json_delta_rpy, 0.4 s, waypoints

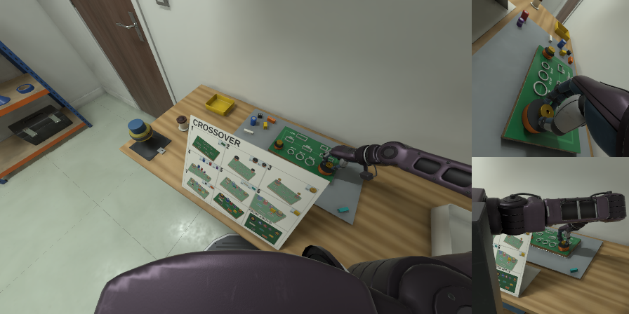R 421 -365 74, 0 -1 -100, 80 60 -1, 19, tips 13 24 104, 20 55 105, 5 55 105, -8 34 49, -17 33 45. Base. Camera 119 -3 604, 54 0 -84, 0 -100 0

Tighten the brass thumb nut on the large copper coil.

{"arm": {"position": {"x": 0.3, "y": 0.0, "z": -0.4}, "rotation": {"roll": 0.5, "pitch": 0.2, "yaw": -27.3}, "grip": 0.05, "thumb": {"thumb_x": 1.0, "thumb_y": 15.3, "thumb_z": -4.5}, "index": {"index_x": -1.8, "index_y": -7.7, "index_z": -2.1}, "middle": {"middle_x": 0.2, "middle_y": -7.8, "middle_z": -2.9}, "ring": {"ring_x": -1.0, "ring_y": 1.7, "ring_z": -1.8}, "little": {"little_x": -0.4, "little_y": 1.3, "little_z": -1.8}}, "base": {"forward": 0.0, "left": -0.1, "turn_left": 0.0}}
